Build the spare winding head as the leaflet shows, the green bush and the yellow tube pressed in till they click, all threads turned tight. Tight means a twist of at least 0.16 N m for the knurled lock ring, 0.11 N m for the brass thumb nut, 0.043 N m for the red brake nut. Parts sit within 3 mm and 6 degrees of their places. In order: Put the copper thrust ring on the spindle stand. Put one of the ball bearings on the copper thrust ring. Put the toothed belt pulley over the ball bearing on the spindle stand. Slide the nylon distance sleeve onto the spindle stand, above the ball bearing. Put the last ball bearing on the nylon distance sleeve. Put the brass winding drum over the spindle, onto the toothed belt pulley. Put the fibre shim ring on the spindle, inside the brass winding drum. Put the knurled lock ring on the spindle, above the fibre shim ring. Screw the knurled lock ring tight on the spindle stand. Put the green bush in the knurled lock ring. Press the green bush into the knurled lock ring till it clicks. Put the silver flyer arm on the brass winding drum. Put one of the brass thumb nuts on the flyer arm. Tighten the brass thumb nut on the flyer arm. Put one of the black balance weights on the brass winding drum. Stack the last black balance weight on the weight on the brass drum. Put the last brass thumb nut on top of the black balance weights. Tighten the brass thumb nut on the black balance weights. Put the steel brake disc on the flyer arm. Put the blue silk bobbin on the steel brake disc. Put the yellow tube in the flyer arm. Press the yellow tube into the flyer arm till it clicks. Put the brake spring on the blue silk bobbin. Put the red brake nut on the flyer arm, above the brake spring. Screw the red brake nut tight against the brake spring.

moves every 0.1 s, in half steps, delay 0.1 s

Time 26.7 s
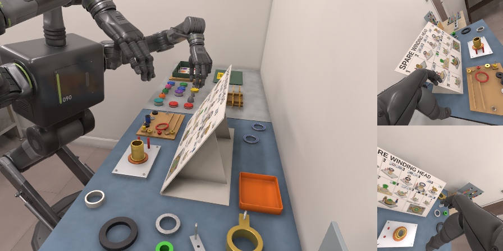C530 R464552410500600500587500450096t515488623i521606624m504606625r487607622l472604602e393526364 L511590499495600495466503594067t515494624i523412626m506412625r490460566l479461560e469572586

L604514521504478497500
L606528501504482497500e542498466
L605538483504486497500
L600542471503488495500
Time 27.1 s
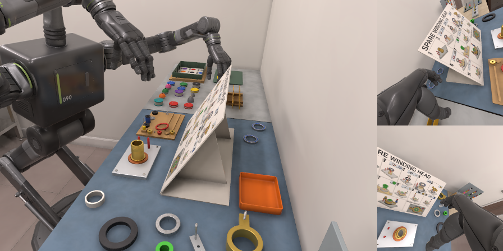C530 R464552410500600500587500450096t515488623i521606624m504606625r487607622l472604602e393526364 L532593505497600496451502587067t515494624i523412626m506412625r490460566l479461560e474572582

L595550464504488497500
L594554458504488497500
L586556449504490497500
L581558442501490496500e551510425
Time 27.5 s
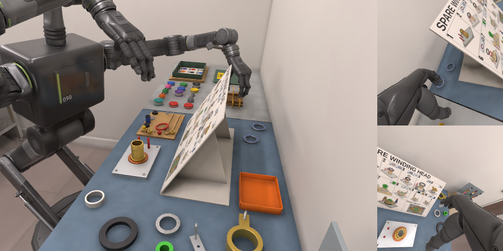C530 R464553410500600500587500450096t515488623i521606624m504606625r487607622l472604602e393526364 L552602499498600498444500583067t515494624i523412626m506412625r490460566l479461560e485574570

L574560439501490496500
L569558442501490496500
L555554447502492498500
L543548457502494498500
